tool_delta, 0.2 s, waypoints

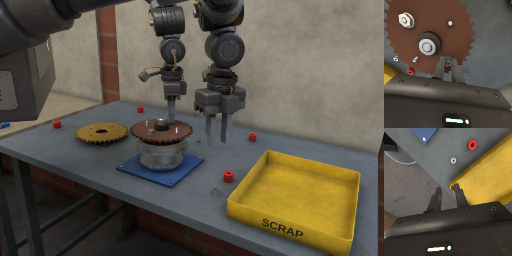R 69 288 675, 0 100 0, 85 0 53, 30. L -55 326 924, -1 100 0, -11 0 99, 16. Base. Camera 471, 1 36 93, 100 -3 0

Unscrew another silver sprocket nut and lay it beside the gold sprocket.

R500500500 L499501500500499442484 B500500500
